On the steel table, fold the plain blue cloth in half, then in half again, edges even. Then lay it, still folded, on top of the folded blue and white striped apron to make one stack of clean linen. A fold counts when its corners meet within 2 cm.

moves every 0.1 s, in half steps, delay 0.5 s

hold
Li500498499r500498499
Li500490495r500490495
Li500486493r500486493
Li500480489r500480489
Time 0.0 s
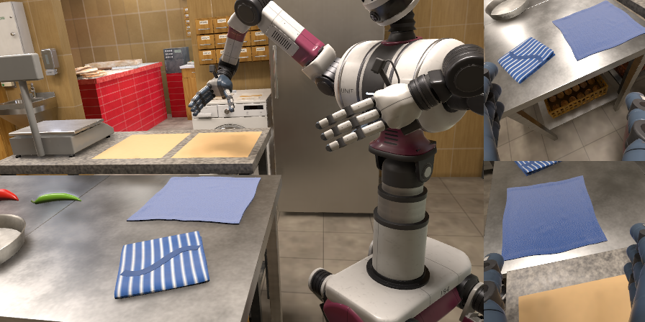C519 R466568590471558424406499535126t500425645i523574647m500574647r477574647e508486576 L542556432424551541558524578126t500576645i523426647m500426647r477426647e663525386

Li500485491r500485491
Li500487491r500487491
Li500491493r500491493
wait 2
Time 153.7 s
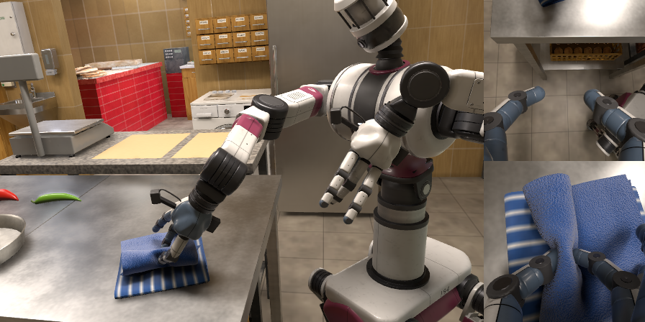C519 R446612425438578508491482598007t500489644i523578645m500513646r477588641e508558495 L533576411445582517530500595040t500530645i523398629m500472646r477398629e639546376

Rt500497499i500510495m500496497r500504497
Rt500482501i500518490m500513501r500509493
Rt500477501i500517489m500519501
R498502499t500477500i500513491m500521501r500509493
Ri500509492m500518500r500507495
Rt500494500i500506495m500513500r500506495
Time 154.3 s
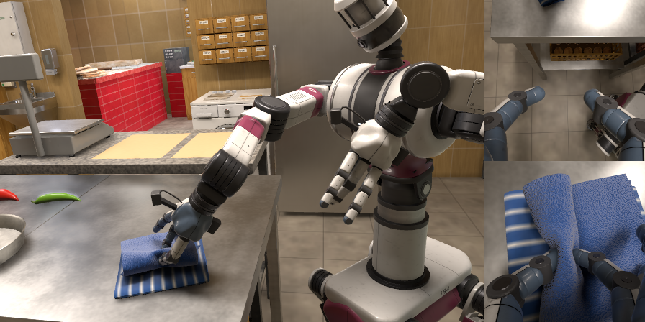C519 R446612425437577509491482598007t500489644i523579644m500513646r477588640e509559494 L533577411445582517530500595040t500530645i523398629m500472646r477398629e639546376

Rt500499500
Rt500504500i500501499m500495500r500506494
Rt500509499i500497503m500483498r500501499
Rt500515497i500495504m500474495r500495504
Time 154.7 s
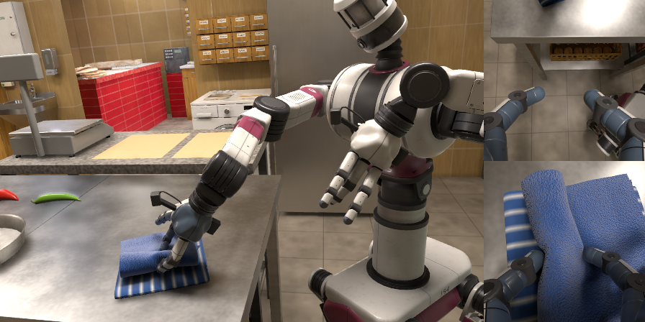C519 R445613425437577509491482598046t500468645i523598633m500531646r477593637e509559494 L533577411445582517530500595040t500530645i523398629m500472646r477398629e639546376

Rt500515497i500494505m500476494r500494505
Ri500494505m500487497r500494505
R500498500t500506500i500494505m500496501r500493504
R500490500t500502501i500493505m500501502r500493504
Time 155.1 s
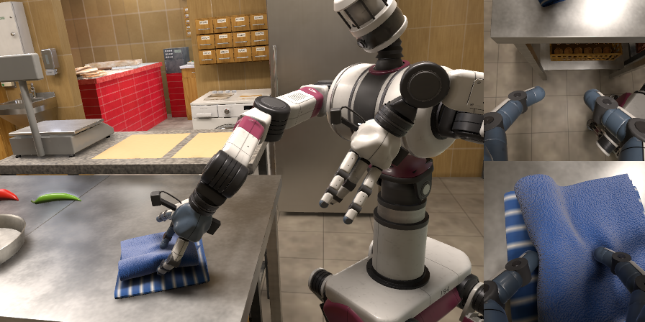C519 R445612425437577508491482598054t500465645i523602629m500537646r477599632e509559494 L533576411445582517530500595040t500530645i523398629m500472646r477398629e639546376

R500476500i500493504m500502502r500493504
R500460500t500500501i500495503m500502502
R499446502m500502502r500501500
R493442508t500500501i500502499m500502501r500505497
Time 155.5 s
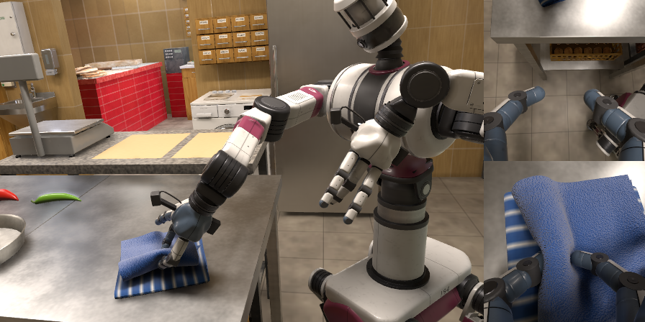C519 R445612425437577508491482598018t500479642i523596635m500514642r477593637e509559494 L533576411445582517530500595040t500530645i523398629m500472646r477398629e639546376

R486450517498498499500i500505497r500507496
R469464536495498497500i500507496r500507495
R455478553492496498500i500506495r500506496
R445488564489496499500i500505496r500505496
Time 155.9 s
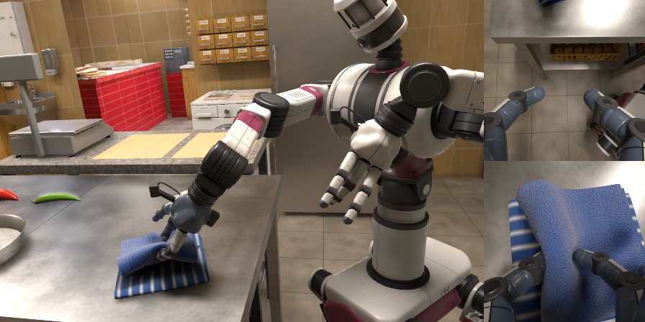C519 R445606425437577508491482598020t500479644i523588640m500517645r477586641e509557494 L533576411445582517530500595040t500530645i523398629m500472646r477398629e639546376

R444490565489494499500i500504497m500501500r500504497e433484591
R444490565490494497500i500504497r500503497
R446490562490494497500r500503498
R456492551492496498500t500491501i500504496m500509501r500505496
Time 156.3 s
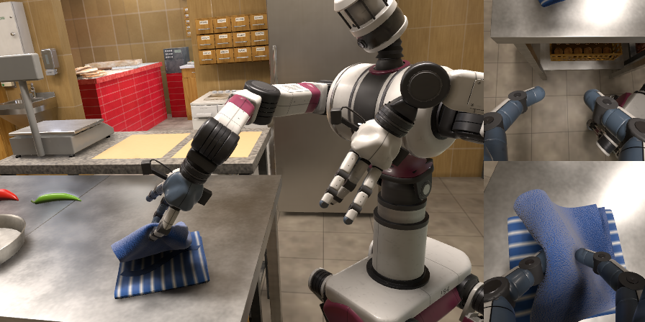C519 R440597431438578505489485598022t500479644i523595636m500519646r477594636e500547504 L533577411445582517530500595040t500530645i523398629m500472646r477398629e639546376

R471496537494498499500t500486501m500514501
R486500517t500487500
Rm500507500
hold
